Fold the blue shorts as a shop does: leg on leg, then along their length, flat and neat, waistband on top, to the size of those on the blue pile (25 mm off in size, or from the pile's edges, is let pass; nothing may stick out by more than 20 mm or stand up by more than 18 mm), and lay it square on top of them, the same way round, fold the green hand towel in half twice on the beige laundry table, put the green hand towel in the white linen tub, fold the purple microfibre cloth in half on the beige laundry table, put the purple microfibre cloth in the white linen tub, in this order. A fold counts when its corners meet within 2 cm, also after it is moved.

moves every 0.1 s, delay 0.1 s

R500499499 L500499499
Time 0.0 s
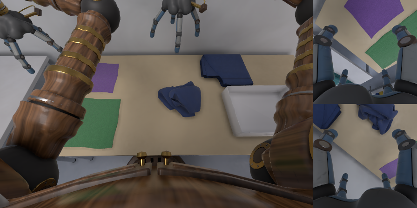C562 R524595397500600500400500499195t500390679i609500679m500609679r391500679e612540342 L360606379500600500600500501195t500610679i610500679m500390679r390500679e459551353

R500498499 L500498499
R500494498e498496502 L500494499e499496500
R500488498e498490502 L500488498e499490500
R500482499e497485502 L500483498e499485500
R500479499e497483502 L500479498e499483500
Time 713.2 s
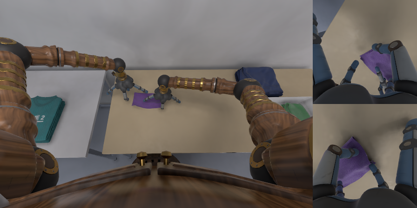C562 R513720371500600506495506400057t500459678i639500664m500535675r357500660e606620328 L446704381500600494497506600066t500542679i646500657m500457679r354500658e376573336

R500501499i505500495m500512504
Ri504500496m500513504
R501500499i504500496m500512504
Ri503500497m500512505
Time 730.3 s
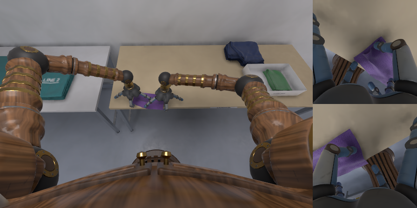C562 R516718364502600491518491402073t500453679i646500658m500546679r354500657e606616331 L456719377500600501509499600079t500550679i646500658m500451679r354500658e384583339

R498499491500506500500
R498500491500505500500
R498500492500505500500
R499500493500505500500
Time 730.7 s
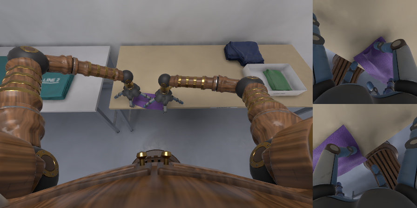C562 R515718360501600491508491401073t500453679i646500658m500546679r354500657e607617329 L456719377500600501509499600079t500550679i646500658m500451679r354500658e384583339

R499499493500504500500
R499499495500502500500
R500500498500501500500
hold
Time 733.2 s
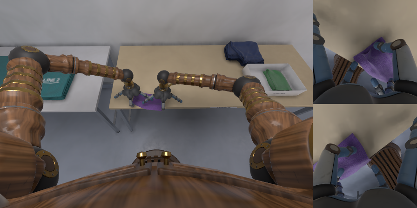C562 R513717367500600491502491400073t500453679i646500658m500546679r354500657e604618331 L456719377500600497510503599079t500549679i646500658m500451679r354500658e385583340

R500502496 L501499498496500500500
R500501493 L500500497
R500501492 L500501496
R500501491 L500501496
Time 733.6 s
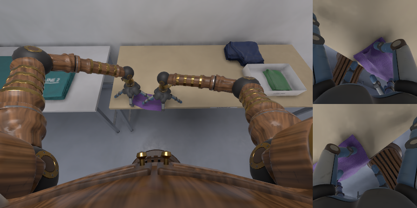C562 R513718366500600492502492400072t500454678i646500658m500546679r354500657e604619330 L456718377499600491510509599079t500549679i646500658m500451679r354500658e386584340

R500501490 L500501496
R500501490t500499501 L500501495
R501501489 L500501495
R501501489 L500501495
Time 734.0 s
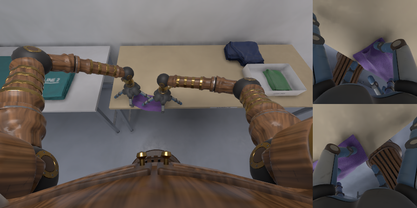C562 R512718362500600492502492400073t500454679i646500658m500546679r354500657e605619329 L456718376499600491510509599079t500549679i646500658m500451679r354500658e386584340

R500502489 L500501495t500500501
R500502489 L500501495
R501502489 L500501495
R500501490 L500501495
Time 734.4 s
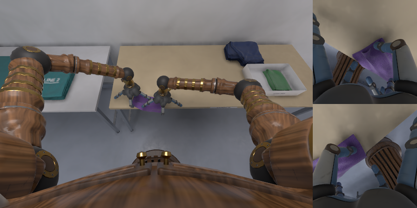C562 R512718358500600493502493400073t500453679i646500658m500546679r354500657e606620328 L456718375499600492510508599079t500549679i646500658m500451679r354500658e385584340

R500501491 L500501496t500501500
R501502493 L500501496
R501502495
hold
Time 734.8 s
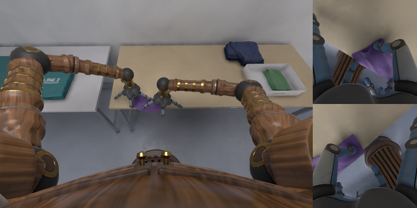C562 R512718355500600493502493400074t500453679i646500658m500546679r354500657e607621327 L456718374500600492510508599079t500549679i646500658m500451679r354500658e385584340

hold
hold
hold
Rt500500499
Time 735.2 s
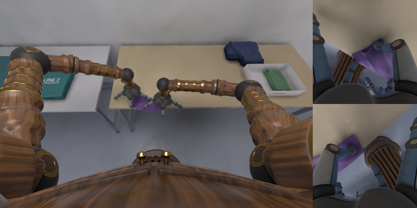C562 R512718355500600493502493400074t500453679i646500658m500546679r354500657e607621327 L456718374500600491510509599079t500549679i646500658m500451679r354500658e385584340

hold
hold
hold
Rt500501501
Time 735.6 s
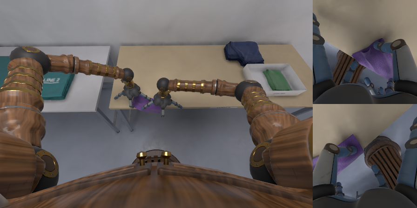C562 R512718355500600492502492400074t500453678i646500658m500546679r354500657e607621327 L457718374500600491510509599079t500549679i646500658m500451679r354500658e385584340

R501501499 L500501498500499500500
R501501502499499500500 L501501498500498500500e504501502
R502501504499498500500 L501501499499496500500
R502501506499498500500 L502501499499495501500
R502501508499498499500t500498501 L502501498500495501500
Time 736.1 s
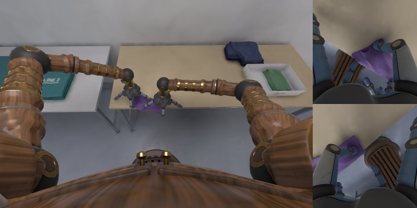C562 R512718356500600492504492400071t500456678i646500658m500546679r354500657e606620328 L457718374500600491507508599079t500549679i646500658m500451679r354500658e385583340

R502501509499497499500t500497501 L502501498500495500500
R502501509500497500500t500495502 L502501499499494500500
R503501510500497500500t500494502 L502501499499493500500
R503501511499497500500 L503501499499493500500
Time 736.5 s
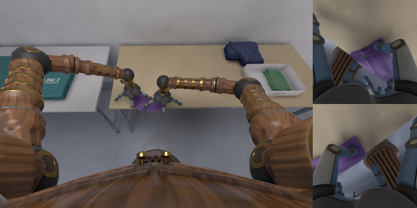C562 R513719360501600492508492401070t500457678i646500658m500546679r354500657e605619330 L458718374500600492499508600079t500549679i646500658m500451679r354500658e385584340

R503501511499497500500t500493502 L503501499500494500500t500502501
R503501510500496500500 L503501499500494500500
R502501510500496500500t500493502 L503501499499493500500
R502501510499497500500 L502501499499494500500
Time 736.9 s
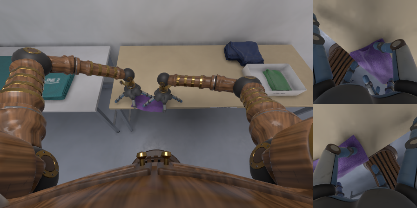C562 R514718365501600492513492401072t500455679i646500658m500546679r354500657e604617331 L459718374501600492489508599079t500549679i646500658m500451679r354500658e385585339

R502502510499497500500e494495506 L502501499500496500500
R502502509499497500500 L501501499500498500500t500503500
R503502509500498499500t500494502 L500501499499499500500
R503502508500498499500
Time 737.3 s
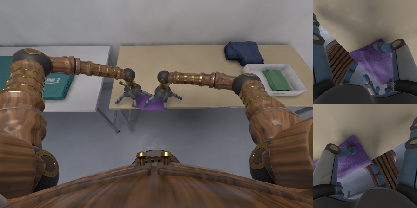C562 R514718369502600492518492402072t500454679i646500658m500546679r354500657e603615333 L460718374502600492482508598079t500549679i646500658m500451679r354500658e385586339

R502502506499498500500 Lt500502501
R501502504
hold
Rt500494501
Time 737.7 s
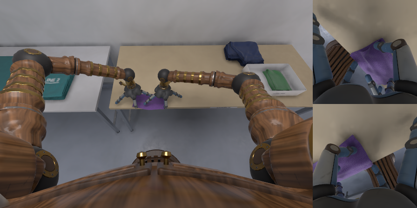C562 R515718372502600492520492402073t500454679i646500658m500546679r354500657e602615334 L460718374502600492482509598079t500549678i646500658m500451679r354500658e385586339

R501502499 Lt500502501
Rt500494502
hold
R501501498 L500499499
R501502497 L500497499
R501502496 L500495499t500502501e502496502
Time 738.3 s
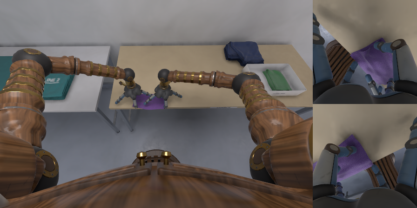C562 R515718372502600492520492402074t500452679i646500658m500546679r354500657e603615334 L460718374502600491482509598080t500550679i646500658m500451679r354500658e385586339

R501502494t500496501 L500494499t500500501
R501501495 L500495499t500497499m500503499
R501498496t500499500 L500498499501501500500t500491497i498500502m500510497r502500502
R500494497499499500500t500501500 L500499501503503500500t500495499i500500499m500504500r501500500
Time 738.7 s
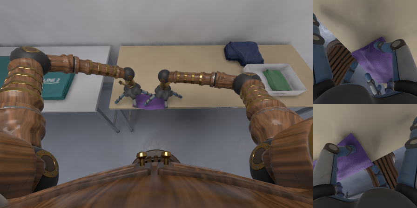C562 R515718370502600492520492402078t500449680i646500658m500546679r354500657e603615333 L459716373502600491482509598077t500549679i646500658m500452678r354500658e384584339

R500490497500499500500t500502500 L499500501503503501500t500496499i499500500m500504499r501500500
R501490496502500500500t500504499 L499500500503503501500t500500501i501500499m500498502r498500498
R500493496504501501500 L499501500503504500500m500500501r496500496
R499496495506501501500t500504499m500498500 L498501500503504500500t500496499i502500498m500506499r497500498
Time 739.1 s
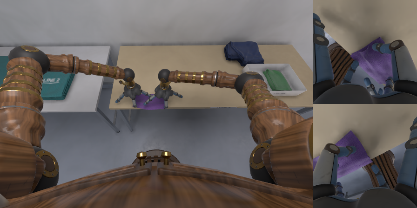C562 R515715369502600494521494402075t500452679i646500658m500546679r354500657e605613333 L459717374501600496487504599069t500544678i642500661m500456678r358500661e384583339

R499497494507501501500t500506498i498500501m500492498r503500503 L498501501503503501500t500496500i503500497m500504500r496500496
R499497493508501501500t500501500i500500499m500499500r501500500 L499500501503503501500t500496501m500504501
R499497492508501502500t500505499i498500501m500493498r502500502 L499500500503503500500t500497501m500502501
R499497491509501502500t500500501i502500499m500501501r499500499 L499500500t500498499m500503499r499500499
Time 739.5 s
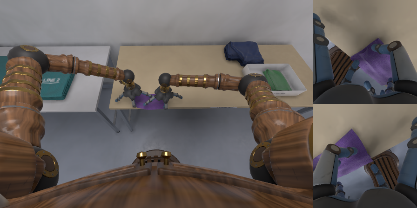C562 R514713367500600506519505402067t500456678i644500658m500542678r356500660e608614331 L458717375500600500493500600061t500540679i641500662m500460679r355500658e384583339

R499497491511501502500t500502500i501500500m500497500r497500497 L500500500501500500500t500493497i502500498m500510496r504500504
R499498491511501502500t500505499i495500504m500492498r501500500 L500501499t500497499i504500496m500503499r500500501
R500499491511502503500t500501500i499500500m500499500r497500498 L500504499t500495499i502500498m500507498r504500503
R500500490512502503500t500504499i499500501m500495499r497500498 L500505499t500492497i499500501m500511495r505500504
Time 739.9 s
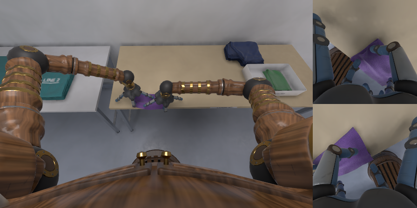C562 R514713364497598521517521404056t500460678i642500661m500537677r360500663e613616327 L458718375500600501493499600049t500535677i640500663m500466677r356500659e384583339

R500500490513502502500t500499501i504500497m500504502r494500495 L501504499501500500500t500503502i503500497m500495502r496500496
R500501489513502501500t500501500i501500499m500499500r497500497 L501503499t500509503i508500493m500489504r492500493
R500503489512502501500t500505499i498500502m500493498r501500501 L500501500t500509503i505500496r490500491
R500504489512502502500t500499500i501500499m500501500r499500499 L499501501500501500500t500509502i505500496m500489503r495500496
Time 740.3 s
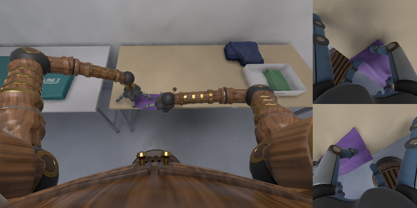C562 R514713361495592540513540409056t500461678i645500659m500537678r355500658e616621321 L458720376500600502493498600050t500536678i642500661m500466677r358500661e384584339

R500505490512502502500t500503499i499500501m500496499r501500501 L500501502t500507501i503500497m500489502r496500496
R500506491512502502500t500499501i501500499m500503502r499500499 L500501502t500509501i502500498m501487503r498500498
R500506493512502501500t500501500m500498500r499500499 L500502502t500508500m501487502
R500507495511502501500t500505499i499500501m500493498r502500501 L500502501t500509500i503500497m501486502
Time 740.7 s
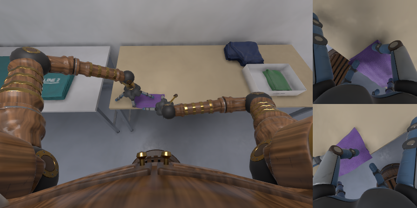C562 R513715358494583556509556418052t500463678i643500660m500535678r356500659e617627315 L458720377500600502494498600064t500544679i644500660m500460677r354500657e384584339

R500510498510502501500t500499501i502500498m500501501r498500498 L500501501t500507501m501485503
R500511500509502501500t500502500i502500498m500498500r497500498 L500501500m501486503
R500511501509501501500t500499501i503500497m500503502r494500495 Lt500503500i502500498m500494502
R499509504506501501500t500503499i502500498m500497499r497500497 Lt500494499i500500499m500507499r504500504
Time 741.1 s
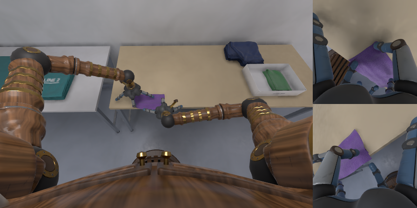C562 R514719358495574567506568427048t500465678i643500661m500532678r357500660e615633311 L458719378500600502494498600076t500549679i643500660m500454678r354500657e385584340

R500506509503500500500t500507497i499500501m500489496r503500502 Lt500488496i497500503m500516495r507500506
R500502509t500500501i505500496m500502501r499500499 Lt500486496i494500505m500519494r507500506
R500500505500500500500i505500496 Li493500505m500513496r508500506
Lt500498501i492500506m500503501r508500506
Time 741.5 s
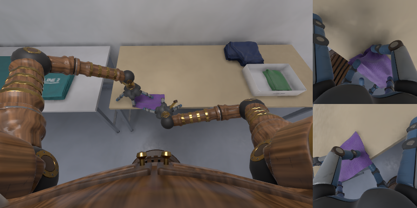C562 R513721361495571571506571429042t500467678i643500660m500530677r356500659e614634310 L458720378500600502494498600047t500537675i638500665m500470673r360500663e385585339

Lt500502502i494500504m500497503r508500506
Lt500502502i494500504m500495503r508500505
Lt500502502i498500501m500496503r506500504
Lt500502502m500496502r502500501
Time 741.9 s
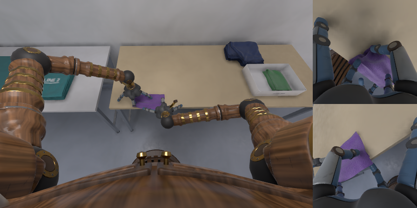C562 R513721362495571570505571429049t500465679i646500657m500534679r354500658e613634311 L458720378500600502494498600049t500537676i629500671m500468676r371500670e385585340

Li503500498m500497502
Li503500497r496500497
Li505500496m500497502r493500495
Li506500495r492500494
Li507500495r493500495
